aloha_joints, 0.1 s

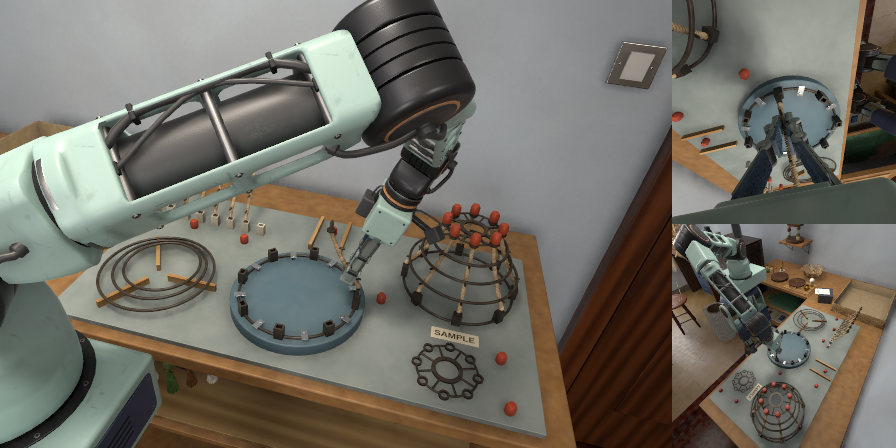R joints 63 65 45 84 -30 57 -106, 495 -238 120, 0 33 -94, -100 0 0, 7. Torso joints 424. Base. Camera -164 -320 686, 81 15 -57, 23 -97 8
[1.107, 1.143, 0.784, 1.462, -0.515, 0.989, -1.852, 0.05, 0.424, 0.000, 0.000, 0.000]

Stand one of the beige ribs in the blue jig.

[1.105, 1.152, 0.779, 1.461, -0.519, 0.979, -1.853, 0.00, 0.424, 0.000, 0.000, 0.000]
